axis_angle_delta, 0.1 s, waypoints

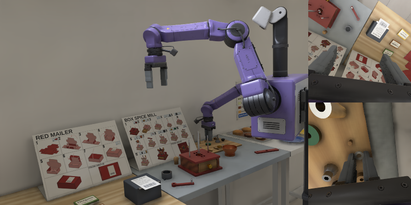R 584 -347 22, 0 0 -100, 90 -44 0, 18. L 467 356 466, 0 0 -100, 0 100 0, 94. Base. Camera -265 1341 568, 60 -79 -15, -80 -60 -7

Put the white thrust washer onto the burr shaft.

right position: -0.4 1.1 3.5; rotation: 0.00 -0.01 1.00 0.5; gripper: 0.0
left position: 0.0 0.0 0.0
base: 0.0 0.0 0.0
